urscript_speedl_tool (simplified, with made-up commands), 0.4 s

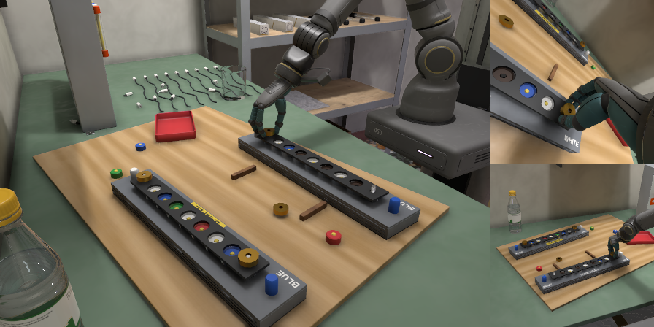R 46 341 796, 0 100 2, -92 0 -40, 21, tips 13 22 105, 17 55 105, 4 56 106. Base. Camera 411, -1 47 88, 100 3 0

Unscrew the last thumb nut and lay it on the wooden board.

speedl(in_tool([0.001, -0.001, -0.001, -0.01, 0.00, -1.11]), a=5)
rq_move(235)
set_thumb([0.000, 0.000, 0.000])
set_index([0.000, 0.000, 0.000])
set_middle([0.000, 0.000, 0.000])
set_base([0.000, 0.000, 0.000])
